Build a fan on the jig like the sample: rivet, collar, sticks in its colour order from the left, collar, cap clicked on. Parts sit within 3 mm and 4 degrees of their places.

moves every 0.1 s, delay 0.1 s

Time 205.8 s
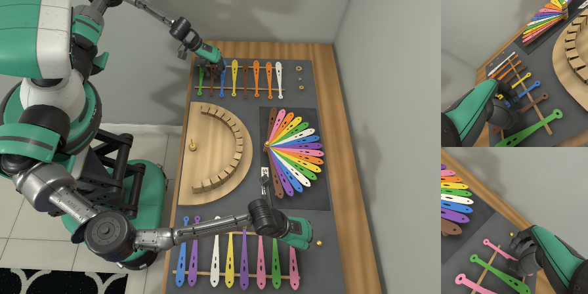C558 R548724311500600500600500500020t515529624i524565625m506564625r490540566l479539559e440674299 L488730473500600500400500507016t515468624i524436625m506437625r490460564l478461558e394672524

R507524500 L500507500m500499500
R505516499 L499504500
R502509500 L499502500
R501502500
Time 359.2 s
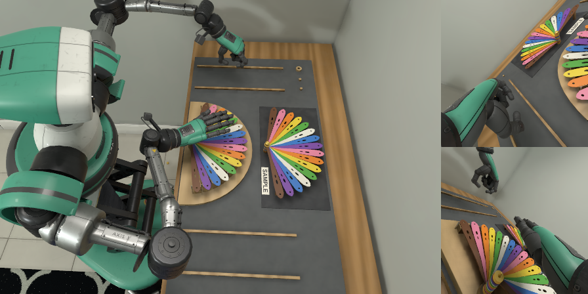C558 R487724396544586523576450540029t556604574i527644597m504654602r482644598l460623585e469687292 L508712467500600500404500529015t518475606i517432608m506457574r490460566l478461559e403669494

R498528501e498512503
R499522501
R500514501
R500510500
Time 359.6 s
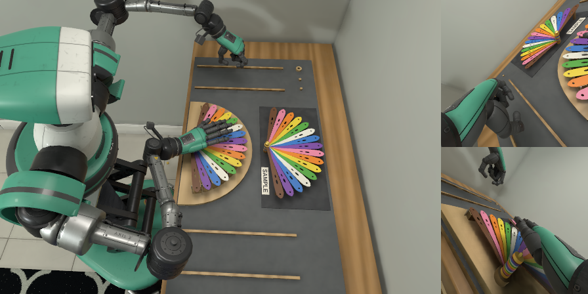C558 R487735396545586524576450541029t556604574i527644597m504654602r482644598l460623585e468691293 L508712467500600500404500529015t518475606i517432608m506457574r490460566l478461559e403669494

R500509499
R500510500
R499512501
R498512502
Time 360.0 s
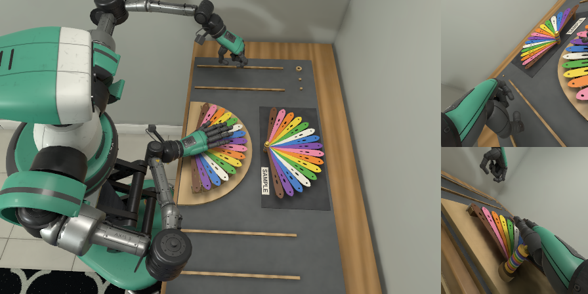C558 R488738396544587524577450540030t557603574i527644597m504654602r482644598l460623585e467693292 L508712466500600500404500529015t518475606i517432608m506457574r490460566l478461559e403669494

R497511502t497501500
R497511502
hold
R498509502t498500501
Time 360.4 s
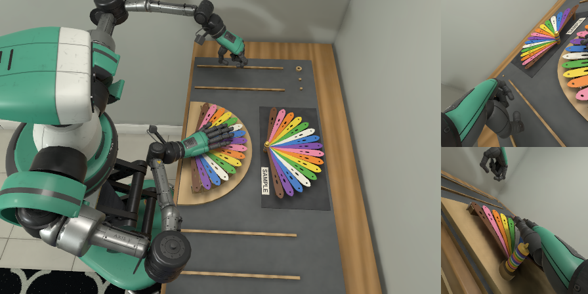C558 R488739396541587525578452540029t555604574i527644597m504654602r482644598l460623585e467693292 L508712466500600500404500529015t518475606i517432608m506457574r490460566l478461559e403669494

R498506501
R498500501e502499507
R498493502t501500500
R498486502
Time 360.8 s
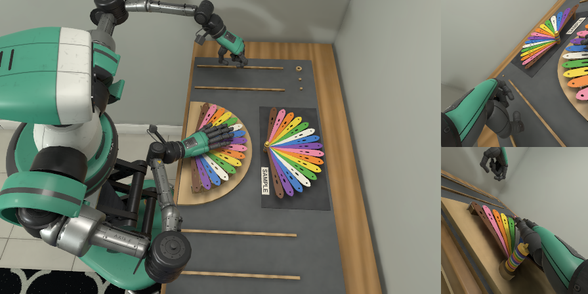C558 R488738396541588524578452541029t553604575i527644597m504654602r482644598l460623585e467692292 L508712467500600500404500529015t518475606i517432608m506457574r490460566l478461559e403669494

R498479501t501500499
R499471500t501500500e503486501
R500465500e504482500
R500465500e504482500
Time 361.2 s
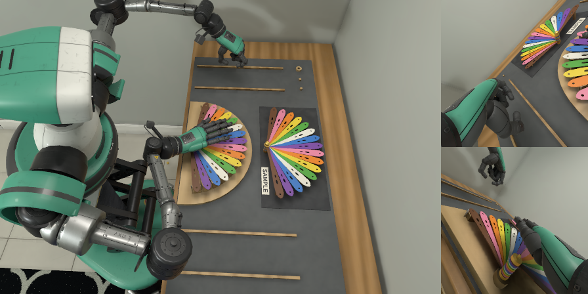C558 R487729397544587524576450541030t555604574i527644597m504654602r482644598l460623585e469687292 L508712467500600500404500529015t518475606i517432608m506457574r490460566l478461559e403669494

R500470499e503486499
R501481500
R500491500
R500498500
